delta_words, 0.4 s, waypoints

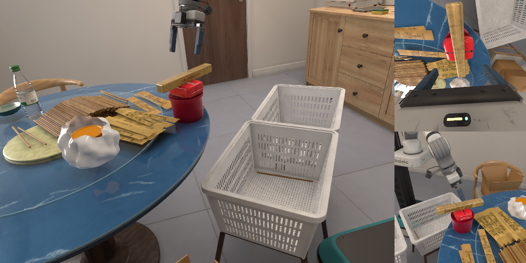R -67 201 955, -23 94 -25, 74 0 -67, 110. Camera 1201, -5 48 88, 99 11 0

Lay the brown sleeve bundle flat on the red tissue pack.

R right 1 up 7 away 1 tipaway 0
